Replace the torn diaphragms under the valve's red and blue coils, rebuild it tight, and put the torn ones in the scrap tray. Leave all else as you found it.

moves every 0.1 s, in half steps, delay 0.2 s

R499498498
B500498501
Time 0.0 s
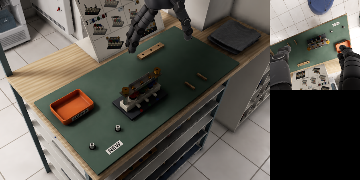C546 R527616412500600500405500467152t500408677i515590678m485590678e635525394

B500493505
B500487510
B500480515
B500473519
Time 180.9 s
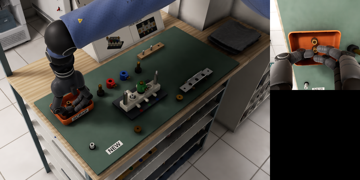C546 R457690404503600502578497562002t500486658i515514661m485506658e558562419

Rt500496499i500504499m500504500
Ri500503500
R500492497t500499500i500500499m500506501
R500466497i500499500m500506502
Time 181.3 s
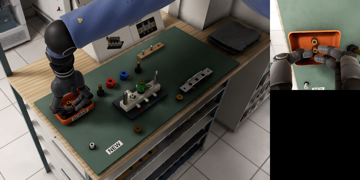C546 R457689404503600502578497562009t500482658i515517660m485509658e558562419

R503442494500502500500m500505502
R509444483500512500500i500499500m500503501
R518466467500526500500
R527484447501542499500
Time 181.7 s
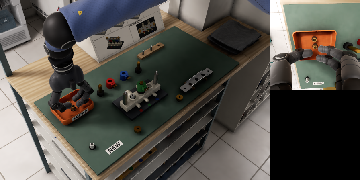C546 R458682403503600502579497561012t500482658i515517660m485515660e559558419

R535490432501554499500m500501500
R538494421500562500500
R541496418500564500500
R539498419499564499500e497520508
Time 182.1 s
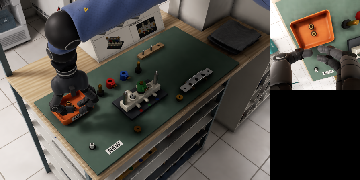C546 R463679392503600502594497533012t500482658i515517660m485516660e561556421

R539500419499564499500e496498493
R538506421499560499500e493504493
R535508426500554500500e492520500
R526516448499542499500
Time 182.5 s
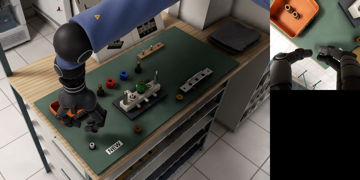C546 R472679375503600500599497486012t500482658i515517660m485516660e562558424

R517518468499528499500
R508512485
hold
hold
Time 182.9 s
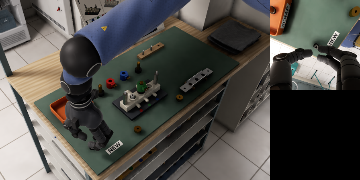C546 R476682366503600499592497460012t500482658i515517660m485517660e561562424

R501498499500500500500
R501500499
R503510497
R506520495
R504528496
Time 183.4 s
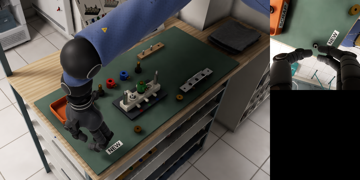C546 R477683365503600499592497460012t500482658i515517660m485517660e561563424

R501528499
R501524499
R503516497
R500506497
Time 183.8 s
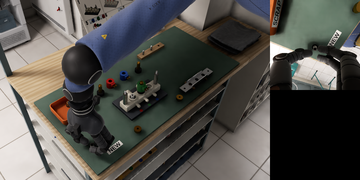C546 R477688365503600499592497460012t500482658i515517660m485517660e560566425

R500500497
hold
R501498499t500504500i500496500m500496500
Rt500505500i500495500m500495500
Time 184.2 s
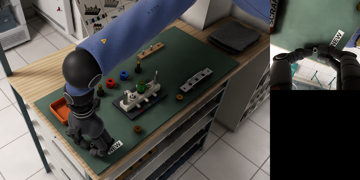C546 R477691365503600499592497460012t500482658i515517660m485517660e559568425

Rt500505500i500495500
Rt500499500i500500499m500495500
Ri500500499m500495500
Rm500495500
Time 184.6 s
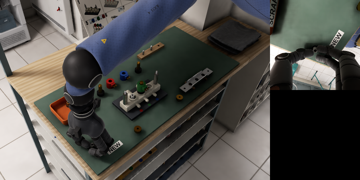C546 R477690365503600499592497460006t500485659i515514661m485512660e559568425

Rt500502499i500498499m500501499
Rt500504498i500496499m500501499
Rt500506497i500495498m500500498
R501494499t500505498
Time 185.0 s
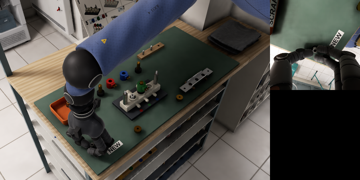C546 R477691365503600499592497460005t500484658i515514660m485509659e559568425

R501478499
R503456500i500495498m500499500
R508430506e517452501
R515410516i500494498m500499500e528416495
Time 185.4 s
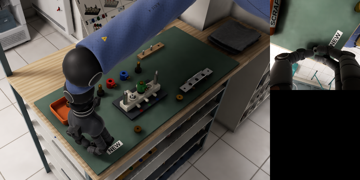C546 R477688365503600499592497460003t500486658i515514660m485508658e560567425

R526404531e542410507
R537408545e552426526
R549426561
R556442571
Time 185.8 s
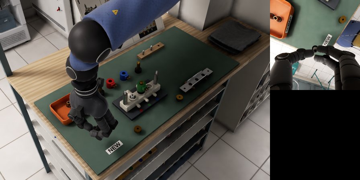C546 R481670370503600499592497460002t500486658i515514661m485507658e566551426

R561458580
R564470583
R565484584e569486562
R567492583e570490560
